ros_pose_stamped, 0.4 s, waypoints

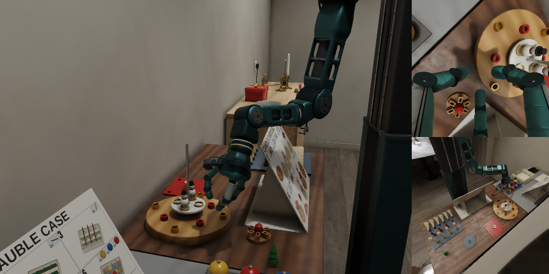R 411 278 143, 36 -10 -93, 11 -98 15, 39, tips 0 -28 152, 24 14 153, -24 14 153. Base. Camera 341 1203 612, 11 -95 -29, -99 -11 -1
pose: {position: {x: 0.4111, y: 0.2777, z: 0.1432}, orientation: {x: 0.979, y: 0.070, z: 0.182, w: 0.062}}
gripper: {position: 0.0388}
thumb: {thumb_x: 0.0000, thumb_y: -0.0276, thumb_z: 0.1522}
index: {index_x: 0.0240, index_y: 0.0138, index_z: 0.1525}
middle: {middle_x: -0.0242, middle_y: 0.0140, middle_z: 0.1528}
base: {forward: 0.0000, left: 0.0000, turn_left: 0.000}

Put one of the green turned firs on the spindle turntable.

pose: {position: {x: 0.3207, y: 0.3174, z: 0.1267}, orientation: {x: 0.933, y: 0.297, z: 0.202, w: 0.023}}
gripper: {position: 0.0393}
thumb: {thumb_x: 0.0000, thumb_y: -0.0277, thumb_z: 0.1522}
index: {index_x: 0.0236, index_y: 0.0135, index_z: 0.1525}
middle: {middle_x: -0.0238, middle_y: 0.0143, middle_z: 0.1529}
